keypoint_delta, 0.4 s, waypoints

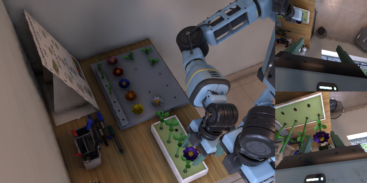R 170 973 439, -31 94 -15, 41 -1 -91, 61. L 220 711 269, 0 100 0, 42 0 -91, 110. Base. Camera 1178, -1 81 58, 100 1 0

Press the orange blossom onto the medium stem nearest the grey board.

R492445529500500502500501502 L500500500 B500500500
